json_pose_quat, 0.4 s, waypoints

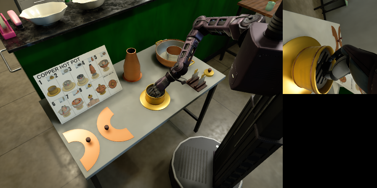R 445 -115 833, 52 -19 -83, 35 94 0, 19, tips 13 17 105, 13 60 106, 5 38 53, -8 36 47, -18 35 43. Base. Camera 328 667 1694, 17 -64 -75, -97 -26 0
{"arm": {"position": [0.445, -0.115, 0.833], "rotation": [0.285, 0.170, 0.942, -0.050], "gripper": 0.019, "thumb": [0.013, 0.017, 0.105], "index": [0.013, 0.060, 0.106], "middle": [0.005, 0.038, 0.053], "ring": [-0.008, 0.036, 0.047], "little": [-0.018, 0.035, 0.043]}, "base": [0.000, 0.000, 0.000]}

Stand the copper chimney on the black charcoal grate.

{"arm": {"position": [0.445, -0.115, 0.847], "gripper": 0.017, "thumb": [0.013, 0.018, 0.105], "middle": [0.005, 0.037, 0.061], "ring": [-0.008, 0.034, 0.054], "little": [-0.019, 0.034, 0.048]}}
